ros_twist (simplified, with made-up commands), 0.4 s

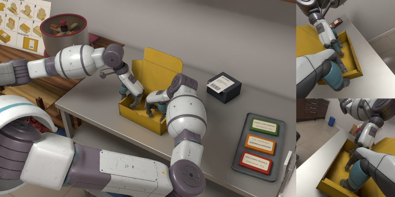R 705 -148 23, 0 1 -100, -5 100 1, 23, tips 21 28 153, 22 89 155, 9 55 93. L 690 -6 33, -4 19 -98, -27 94 20, 6, tips 19 -37 153, 25 -69 152, 9 -57 78. Base. Camera -143 -808 1085, 58 48 -66, 63 -78 -2

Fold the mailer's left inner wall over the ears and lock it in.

right_twist: {linear: {x: 0.000, y: 0.000, z: 0.000}, angular: {x: 0.00, y: 0.00, z: 0.00}}
right_gripper: {position: 0.028}
right_thumb: {thumb_x: 0.003, thumb_y: 0.000, thumb_z: -0.001}
right_index: {index_x: 0.000, index_y: 0.000, index_z: 0.000}
right_middle: {middle_x: 0.000, middle_y: 0.000, middle_z: 0.000}
left_twist: {linear: {x: 0.000, y: 0.004, z: 0.014}, angular: {x: -0.21, y: -0.05, z: 0.01}}
left_gripper: {position: 0.000}
left_thumb: {thumb_x: 0.000, thumb_y: 0.000, thumb_z: 0.000}
left_index: {index_x: 0.000, index_y: 0.000, index_z: 0.000}
left_middle: {middle_x: 0.000, middle_y: 0.000, middle_z: 0.000}
cmd_vel: {linear: {x: 0.000, y: 0.000}, angular: {z: -0.002}}
